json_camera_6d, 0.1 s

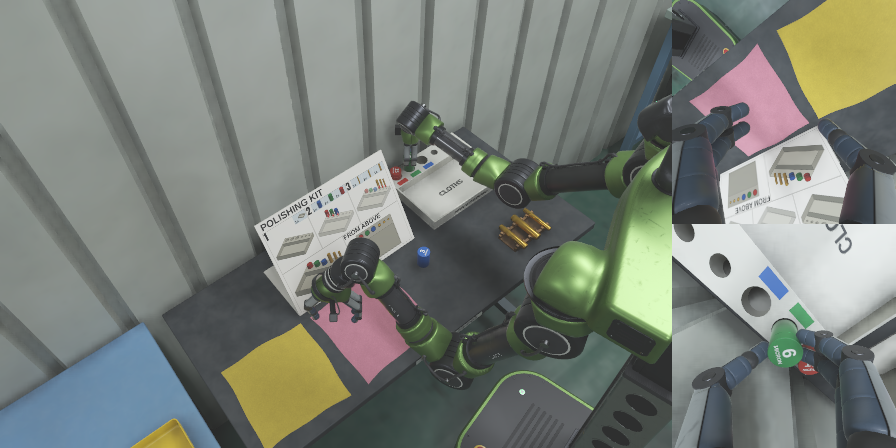R 231 -212 1892, 6 62 78, -1 78 -62, 27, tips 0 -23 144, 12 21 146, -12 21 146. L -2 217 1436, 8 62 78, -100 4 7, 76, tips 0 47 146, 12 -46 147, -12 -46 147. Base. Camera 2321, -8 -61 -78
{"right": {"position": [0.231, -0.212, 1.892], "rotation": [0.998, -0.031, -0.054, -0.009, 0.783, -0.622], "gripper": 0.027, "thumb": [0.000, -0.023, 0.144], "index": [0.012, 0.021, 0.146], "middle": [-0.012, 0.021, 0.146]}, "left": {"position": [-0.002, 0.217, 1.436], "rotation": [-0.017, 0.787, -0.617, -0.997, 0.037, 0.074], "gripper": 0.076, "thumb": [0.000, 0.047, 0.146], "index": [0.012, -0.046, 0.147], "middle": [-0.012, -0.046, 0.147]}, "base": [0.000, 0.000, 0.000]}

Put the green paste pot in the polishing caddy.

{"right": {"position": [0.232, -0.207, 1.898], "rotation": [0.998, -0.031, -0.054, -0.010, 0.783, -0.622], "gripper": 0.012, "thumb": [0.000, -0.004, 0.138], "index": [0.012, 0.006, 0.141], "middle": [-0.012, 0.004, 0.140]}, "left": {"position": [-0.002, 0.217, 1.436], "rotation": [-0.017, 0.787, -0.617, -0.997, 0.036, 0.072], "gripper": 0.076, "thumb": [0.000, 0.047, 0.146], "index": [0.012, -0.046, 0.147], "middle": [-0.012, -0.046, 0.147]}, "base": [0.000, 0.000, 0.000]}
